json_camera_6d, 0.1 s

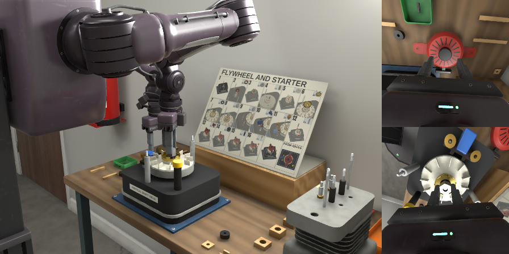R -60 64 1180, 0 95 31, 24 -30 93, 25. L -123 71 1452, 0 95 31, 71 -22 67, 56. Base. Camera 598, 0 -95 -30
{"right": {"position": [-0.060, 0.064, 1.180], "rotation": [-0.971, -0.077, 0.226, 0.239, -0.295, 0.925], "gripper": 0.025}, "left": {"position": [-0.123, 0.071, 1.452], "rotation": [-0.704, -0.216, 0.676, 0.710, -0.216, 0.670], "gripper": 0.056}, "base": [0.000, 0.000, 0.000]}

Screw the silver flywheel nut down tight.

{"right": {"position": [-0.061, 0.063, 1.180], "rotation": [-0.740, -0.207, 0.640, 0.673, -0.224, 0.705], "gripper": 0.016}, "left": {"position": [-0.123, 0.072, 1.452], "rotation": [-0.704, -0.215, 0.677, 0.710, -0.216, 0.670], "gripper": 0.056}, "base": [0.000, 0.000, 0.000]}
